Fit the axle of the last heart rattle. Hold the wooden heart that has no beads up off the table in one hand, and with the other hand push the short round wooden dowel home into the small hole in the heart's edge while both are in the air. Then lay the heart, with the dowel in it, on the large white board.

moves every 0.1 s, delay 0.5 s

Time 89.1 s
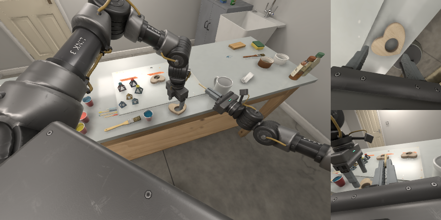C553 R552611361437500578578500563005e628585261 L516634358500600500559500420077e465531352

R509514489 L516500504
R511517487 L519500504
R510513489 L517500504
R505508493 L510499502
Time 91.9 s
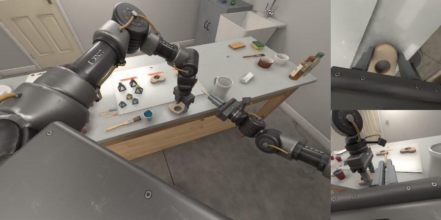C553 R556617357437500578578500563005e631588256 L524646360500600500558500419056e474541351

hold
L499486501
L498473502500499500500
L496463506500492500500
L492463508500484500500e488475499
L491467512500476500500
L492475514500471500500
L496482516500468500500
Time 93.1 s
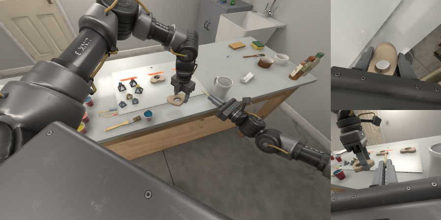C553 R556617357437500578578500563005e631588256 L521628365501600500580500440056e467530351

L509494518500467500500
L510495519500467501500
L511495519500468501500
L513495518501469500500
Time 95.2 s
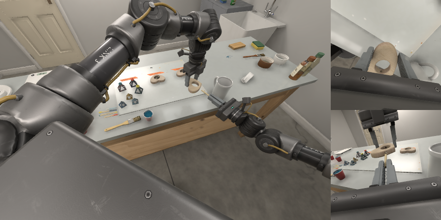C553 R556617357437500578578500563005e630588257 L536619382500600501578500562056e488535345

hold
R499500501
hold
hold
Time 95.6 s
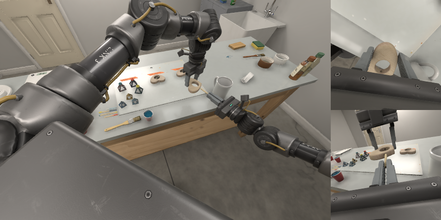C553 R554617360437500577577500563005e629588258 L536619382500600501578500562056e488535344

R498499499
R497499497
R497499495
R497500495
R498500496
L500500500500499500500
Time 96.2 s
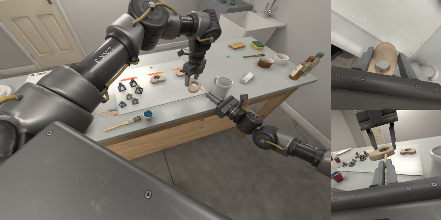C553 R554617360437500578578500563005e628588258 L535619382499600501578500562056e488535344

R497500500 L500499501
R496500502
R496500504
R496500505
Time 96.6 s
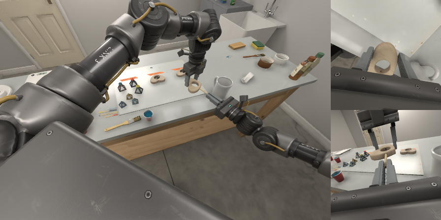C553 R554617359438500578578500562005e629588258 L536619381499600501579500562056e488535345

R497499506
R497499506500499500500
hold
hold
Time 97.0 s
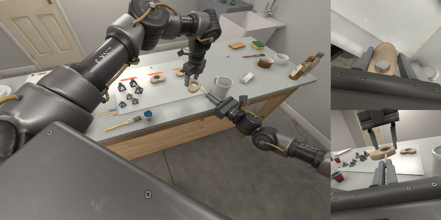C553 R553617359437500578578500563005e628589258 L535619382499600501578500562056e488535344

hold
R498499502
R500499499
R503499497
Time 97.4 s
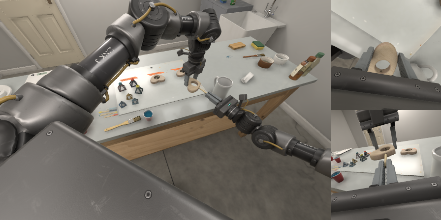C553 R553617360436500577577500564005e628588259 L535619383499600502578500563056e488535344

R504499495
hold
R502500498e501497501
hold
hold
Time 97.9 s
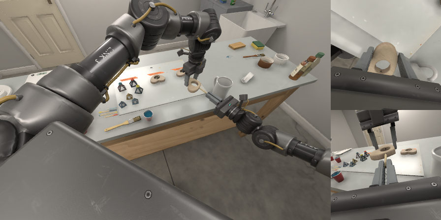C553 R554617360436500577577500564005e629588258 L535619382499600501578500563056e488535344

hold
R503501497
R505500494
R508500491
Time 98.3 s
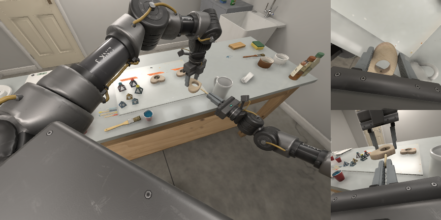C553 R555616359437500577577500563005e629587258 L536619382499600501578500563056e488535344

R508499489
R508500490
R506500493
hold
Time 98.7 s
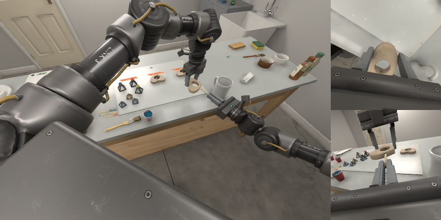C553 R556617358437500577577500563005e630587257 L536619382499600501578500563056e488535344

hold
hold
R496500504
R494500507
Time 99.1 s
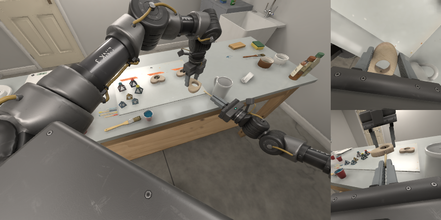C553 R559617354437500577577500563005e633587254 L536619382499600501578500563056e488535345

R493500508
R495500506
R497500503
hold
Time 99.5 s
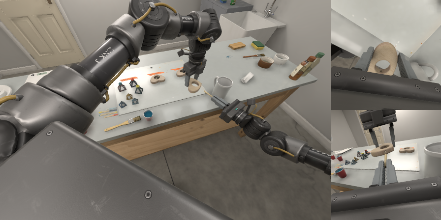C553 R559617354437500577577500563005e633587254 L536619382499600501578500563056e488535344

hold
R497500502
R495500505
R494500506
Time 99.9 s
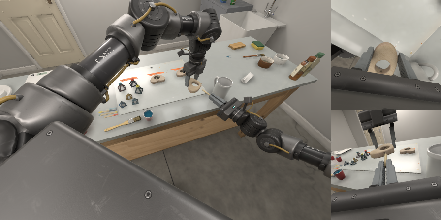C553 R557617357437500577577500563005e631587256 L536619382499600501578500563056e488535344

R495500506
R496500504
R498500503
R498500502
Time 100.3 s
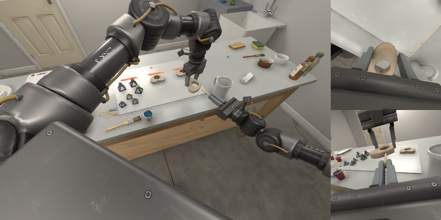C553 R555617358436500577577500564005e630588257 L536619382499600501578500563056e488535345

hold
R498499501
R499499501
hold
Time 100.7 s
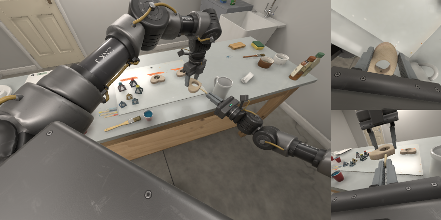C553 R554617360437500577577500563005e628588259 L536619382499600501578500563056e488535344

hold
R498499499
R497499497
R497499495
R497499495
R498500496
R498500497
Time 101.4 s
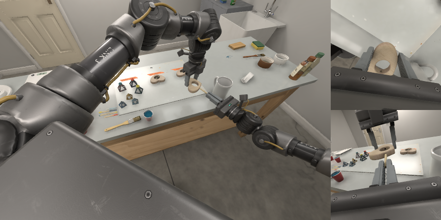C553 R554617360437500577577500563005e628588259 L535619382499600501578500563056e488535344

R497500500
R496500502
R496499504
R497499505
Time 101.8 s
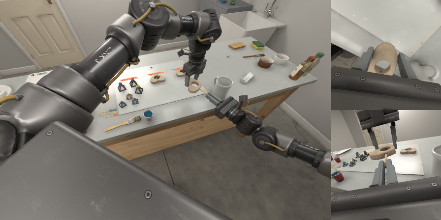C553 R553617359437500578578500563005e629588258 L536619381499600501578500562056e488535344

R497499506
R497499506
hold
hold
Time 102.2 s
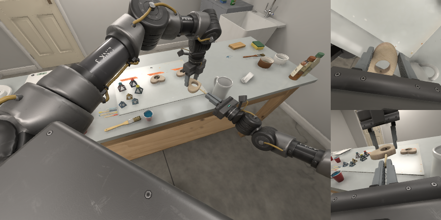C553 R553617359437500578578500563005e628589259 L535619382499600501578500562056e488535344

hold
R499499500500501500500
R501498497500502499512
hold
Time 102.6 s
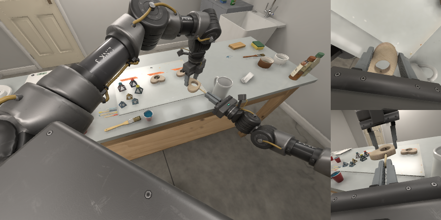C553 R553617361436500577577500564005e627589260 L535619382499600502578500563056e488535344

R500499499500501500500
hold
R501500499
R506499494
R510499489
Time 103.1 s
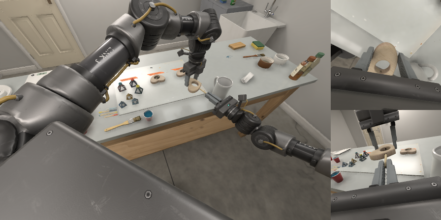C553 R553617360438501578578500562017e628588259 L536619382499600501578500563056e488535344

R510499488
R506499492
hold
hold
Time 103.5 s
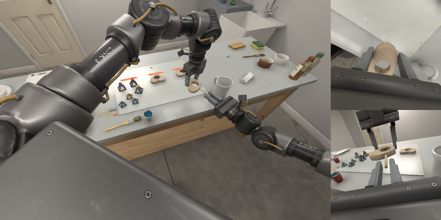C553 R554617359438501579579500562017e629588258 L536619382499600501578500563056e488535344

hold
R500500500500500500483
hold
hold
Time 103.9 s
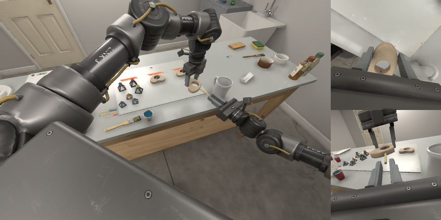C553 R556616356438501579579500562017e631588255 L536619382499600501578500563056e488535345

hold
R498500501
R496500504
R495500506
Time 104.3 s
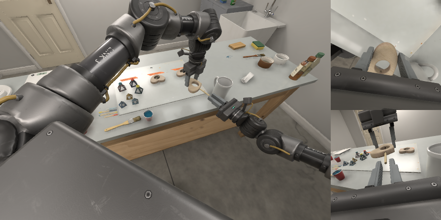C553 R556617356438501579579500562003e631588255 L536619382499600501578500563056e488535344

R495500507
R494500508501500501500
R492500509502499501500e491502510
R490499509
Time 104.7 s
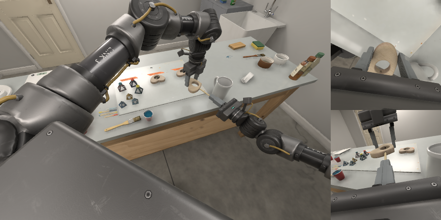C553 R556617357438501579579500562000e631588256 L536619382499600501578500563056e488535344

R489498510
R490498510
hold
R491497507
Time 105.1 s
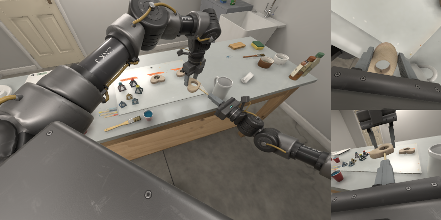C553 R555617359438500579579500562000e629589257 L534619383498600502577500563055e488535345

hold
hold
R494497504
R497497500
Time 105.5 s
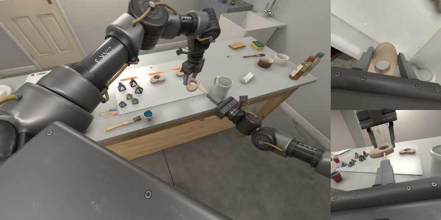C553 R554617360438499578578500562000e628589259 L533619384497600503577500564055e488535345

R499497497500500500500
R501497496499500500500
R502498496499500499500
R502498496499500499500
R501499496
R502500496499500500517
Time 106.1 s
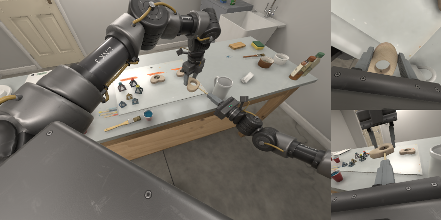C553 R555617358438499578578500562000e629588258 L534619383498600502578500563056e488535344

hold
R501500498500500500500
hold
hold
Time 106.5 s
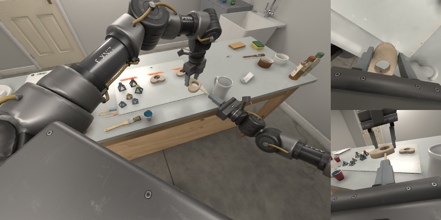C553 R556616357438501578578500562000e631587256 L536619382499600501578500563056e488535344

hold
hold
hold
R496500506
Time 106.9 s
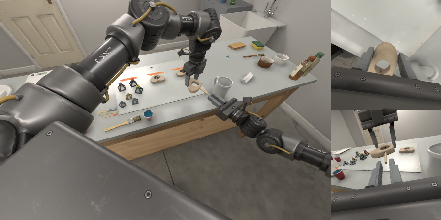C553 R556616356438501578578500562017e631587256 L536619382499600501578500563056e488535344

R491500511
R489500513
R491500511
R495499507
R497499503
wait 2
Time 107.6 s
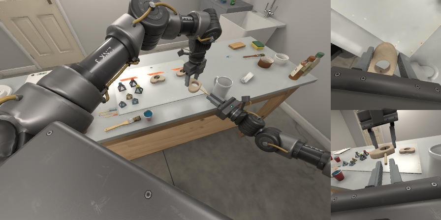C553 R554616359438501578578500562017e629587259 L536619382499600501578500563056e488535345

R500500500500500500483
hold
hold
hold
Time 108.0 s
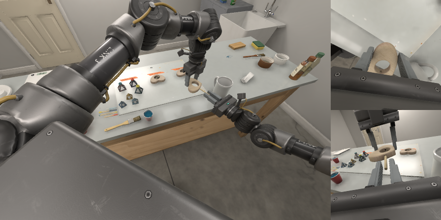C553 R552616361438501578578500562017e627588260 L536619382499600501578500563056e488535344

R500500500500500501500
R500500499497499504500
R499500499493498508500
R499500499489497512500
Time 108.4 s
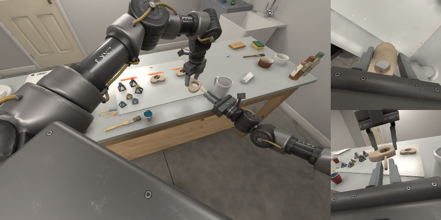C553 R552616361438501578578500562006e627588260 L536619382499600501578500563056e488535344

R498500499488497515500
R498500498487498516500
R498500498488499514500
R497500500495499506500
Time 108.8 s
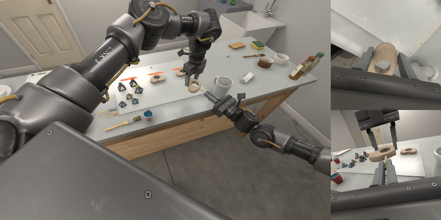C553 R552616361437501578578504563005e627588260 L536619382499600501578500563056e488535344

R496500502503498497500
R494499503509498491500e496495507
R494499504511499489500e495494509
R493499504512500488500
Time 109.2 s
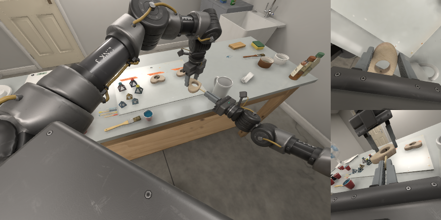C553 R552616361435501576573530562005e627590259 L535619381499600501578500562056e488535344

R493499505512500488500
R493498505510500489500
R493498506508501491500
R494498506505501495500
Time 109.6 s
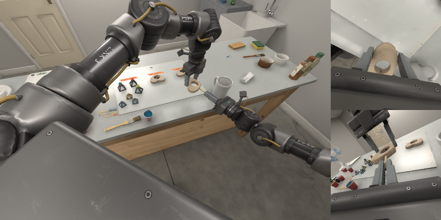C553 R551617362435501576574525563005e626589260 L535619382499600502578500563056e488535345

R495498505503501498500
hold
R495498504501501500500
hold
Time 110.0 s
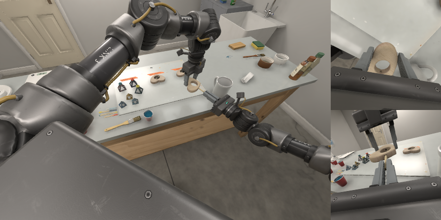C553 R551617363436500577576505564005e625589262 L534619383498600502578500563056e488535345

hold
hold
R494497505505500494500
R493497506510500489500
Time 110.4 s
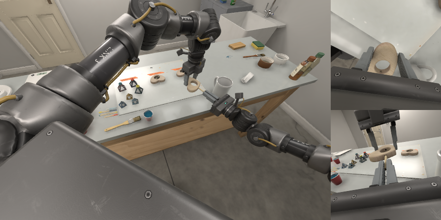C553 R550617363437499577577500563005e625589262 L534619383498600503577500563056e488535344

R492497507511499487500
R492498508509499490500
R492498507502499499500
R493498506495500507500
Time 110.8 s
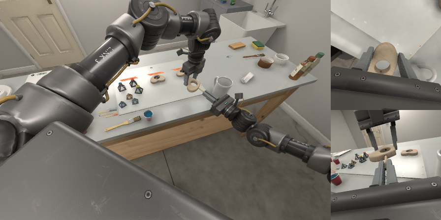C553 R550617363437499578578500563005e625589262 L534619383498600503577500563055e488535344

R493498506492501511500
R494498505492501511500
R494498505495500508500
hold
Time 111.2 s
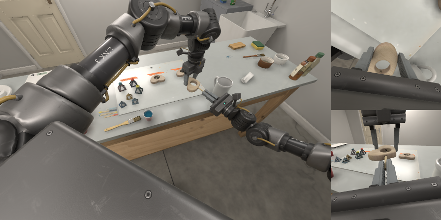C553 R550617364436499577576481562005e624588264 L534619383498600503577500563055e488535345

hold
R497498502500501499500
R500498498499501499500
R502498497499501499500
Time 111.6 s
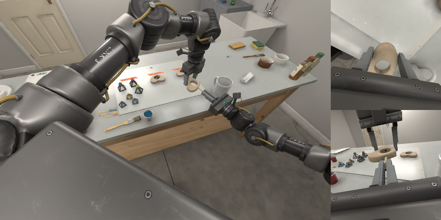C553 R549617364437498578578498563005e623590263 L534619383498600503577500563055e488535345

R502499497499501499512
R502499498
hold
hold
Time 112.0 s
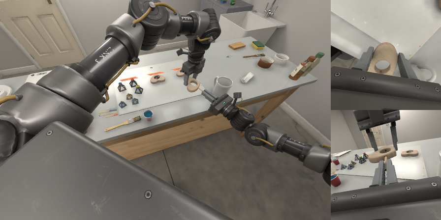C553 R550617364438499578578500562005e624590262 L535619383498600502578500563056e488535344

R500500499
R505499494501500500500
R510499487
R512499485500500500500
